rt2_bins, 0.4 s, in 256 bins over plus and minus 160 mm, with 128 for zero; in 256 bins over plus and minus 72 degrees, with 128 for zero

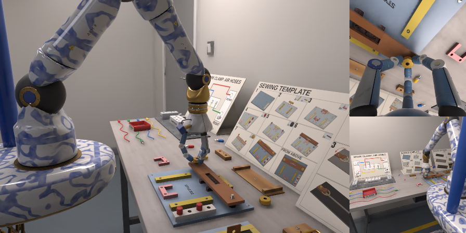R 483 1 50, 0 -1 -100, -10 99 -1, 22, tips 0 -20 145, 16 9 145, -16 10 146. Base. Camera 177 -697 360, 31 93 -22, 95 -32 0

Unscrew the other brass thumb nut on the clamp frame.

0 127 128 128 129 129 215 242 128 128 128 128 128 128 128 128 128 128 128 128
